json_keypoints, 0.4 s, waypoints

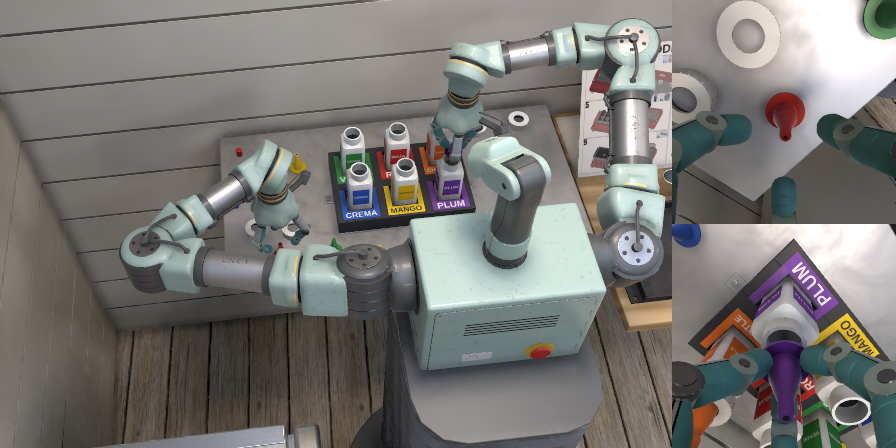R 432 -18 192, 5 1 -100, -32 95 -1, 21, tips 0 -17 146, 18 10 147, -15 9 147. L 330 358 77, 0 0 -100, -30 -95 0, 48, tips 0 32 146, 27 -16 146, -27 -16 146. Base. Camera -661 318 1497, 58 -5 -81, -11 -99 -2
{"right": {"points": [426.3, -19.0, 311.8, 438.7, -37.4, 192.1, 425.5, 1.7, 191.8], "thumb": [0.0, -17.3, 146.5], "index": [18.0, 10.2, 147.1], "middle": [-15.5, 9.2, 147.5]}, "left": {"points": [329.3, 358.8, 197.2, 319.7, 325.9, 77.3, 339.9, 390.6, 77.1], "thumb": [0.0, 32.3, 146.3], "index": [27.4, -15.8, 146.0], "middle": [-27.5, -15.9, 146.2]}, "base": [0.0, 0.0, 0.000]}

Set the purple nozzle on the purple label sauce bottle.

{"right": {"points": [428.8, -19.7, 305.6, 437.5, -30.1, 185.7, 429.0, -4.9, 185.8], "thumb": [0.0, -1.3, 138.1], "index": [-3.1, -1.7, 135.0], "middle": [6.3, -3.9, 133.7]}, "left": {"points": [328.3, 358.1, 188.5, 319.8, 328.7, 68.6, 337.9, 386.4, 68.4], "thumb": [0.0, 28.3, 146.3], "index": [24.4, -13.8, 146.0], "middle": [-23.5, -13.9, 146.2]}, "base": [0.1, 0.1, 0.000]}
